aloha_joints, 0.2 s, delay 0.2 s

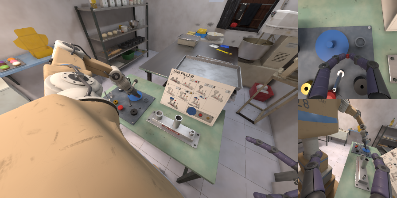R joints 78 32 -89 73 -52 71 110, 348 -71 1096, -50 85 -14, 84 52 16, 126, tips 0 -74 146, 0 74 147. L joints 60 91 -99 104 -25 -21 -156, 325 586 867, 44 17 -88, 36 -93 0, 7, tips 0 13 146, 0 -11 146. Torso joints 568. Base. Head 54 47. Camera 65 66 1438, 41 55 -73, 80 -59 0
[1.044, 1.596, -1.728, 1.807, -0.441, -0.368, -2.726, 0.06, 0.000, 0.013, 0.146, 0.000, -0.011, 0.146, 1.356, 0.559, -1.548, 1.272, -0.902, 1.235, 1.920, 1.00, 0.000, -0.074, 0.146, 0.000, 0.074, 0.147, 0.568, 0.000, 0.000, 0.000, 0.934, 0.812]

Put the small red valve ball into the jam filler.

[1.232, 1.461, -1.753, 1.910, -0.594, -0.377, -2.865, 0.00, 0.000, 0.008, 0.144, 0.000, -0.004, 0.143, 1.356, 0.560, -1.545, 1.275, -0.903, 1.233, 1.922, 1.00, 0.000, -0.074, 0.146, 0.000, 0.074, 0.147, 0.568, 0.000, 0.000, 0.000, 0.934, 0.812]
